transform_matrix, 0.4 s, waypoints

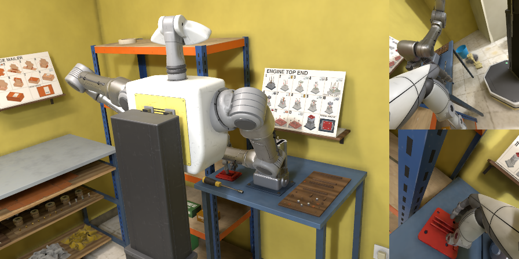R 576 177 38, 0 3 -100, 100 3 0, 38, tips 14 24 134, 25 78 136, 7 78 136, -11 43 71. L 311 360 117, 0 0 -100, -30 95 0, 74, tips 9 10 133, 16 -112 134, 6 -47 81, -11 -43 72. Base. Camera -827 -788 817, 73 61 -31, 62 -78 -8
right matrix: -0.035 0.999 -0.002 0.576 0.999 0.035 0.032 0.177 0.032 -0.001 -1.000 0.038; gripper: 0.038; thumb: 0.014 0.024 0.134; index: 0.025 0.078 0.136; middle: 0.007 0.078 0.136; ring: -0.011 0.043 0.071
left matrix: -0.954 -0.301 0.001 0.311 -0.301 0.954 0.004 0.360 -0.002 0.004 -1.000 0.117; gripper: 0.074; thumb: 0.009 0.010 0.133; index: 0.016 -0.112 0.134; middle: 0.006 -0.047 0.081; ring: -0.011 -0.043 0.072
base: 0.000 0.000 0.000

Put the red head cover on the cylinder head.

right matrix: -0.044 0.999 -0.003 0.573 0.999 0.044 0.031 0.185 0.031 -0.001 -1.000 0.023; middle: 0.007 0.078 0.135
left matrix: -0.954 -0.301 0.001 0.311 -0.301 0.954 0.004 0.360 -0.002 0.003 -1.000 0.116; index: 0.017 -0.113 0.134
